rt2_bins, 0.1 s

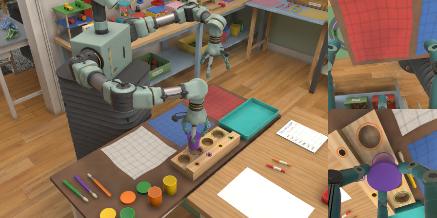R 578 -231 124, 0 0 -100, -19 98 0, 52, tips 0 -31 146, 31 19 146, -29 17 146. L 518 229 204, 0 0 -100, 0 -100 0, 142, tips 0 82 147, 71 -41 147, -71 -41 147. Base. Camera 872 -1225 1009, -32 74 -59, 92 39 -1

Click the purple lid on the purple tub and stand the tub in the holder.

0 128 128 128 128 128 128 189 128 128 128 128 128 128 128 128 128 128 128 128 128 128 128 0 128 128 128 128 128 128 128 128 128 129 129 128
